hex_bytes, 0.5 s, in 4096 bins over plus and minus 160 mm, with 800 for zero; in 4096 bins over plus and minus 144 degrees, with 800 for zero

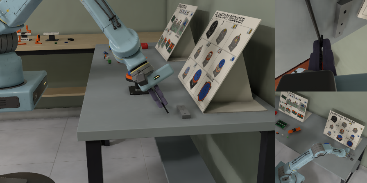R 61 313 908, 51 83 -23, 86 -47 21, 3. Camera 349, -1 29 96, 100 2 0

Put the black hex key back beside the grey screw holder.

80E7E682B7F58067EFB93
